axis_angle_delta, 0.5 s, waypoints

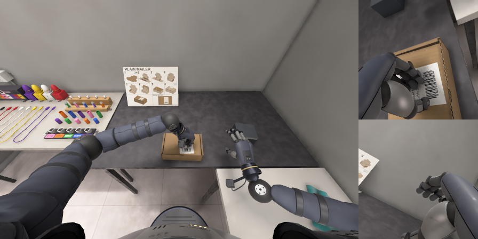R 438 -236 176, 81 17 -56, 57 -1 82, 76, tips 15 1 125, 21 92 126, 4 92 126, -13 93 122, -27 90 109. L 461 -29 90, -7 19 -98, -33 92 20, 23, tips 15 -29 125, 21 -68 126, 4 -66 126, -13 -66 122, -28 -68 110. Base. Head 0 48. Camera 128 -1 672, 67 0 -74, 0 -100 0

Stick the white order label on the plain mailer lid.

right position: -0.1 0.1 0.0; rotation: -0.63 0.61 -0.49 0.1; gripper: 7.6; thumb: 0.0 0.1 0.0; index: 0.0 0.0 0.0; middle: 0.0 0.0 0.0; ring: 0.0 0.0 0.0; little: -0.1 0.3 -0.1
left position: -0.4 0.5 -1.0; rotation: 0.83 0.53 -0.18 1.6; gripper: 2.4; thumb: 0.0 -0.1 0.0; index: 0.1 0.0 0.0; middle: 0.0 0.0 0.0; ring: 0.0 0.0 0.0; little: 0.0 -0.1 0.0
base: 0.0 0.0 0.0
